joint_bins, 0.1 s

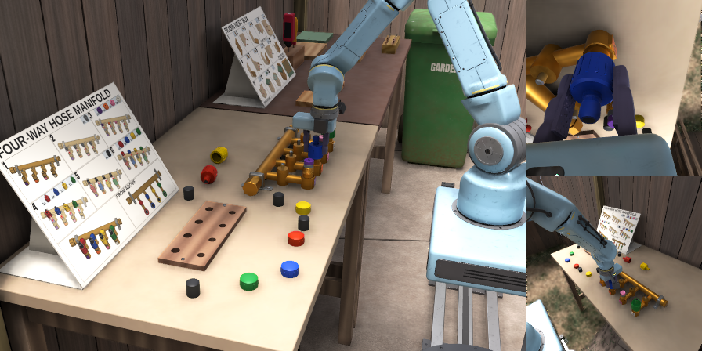R joints 29 27 29 122 -32 42 -85, 474 -45 72, 1 0 -100, -100 3 -1, 36. Torso joints 494. Camera 204 1311 662, 27 -86 -44, -95 -30 0

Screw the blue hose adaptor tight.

117 127 117 127 136 127 166 101 128
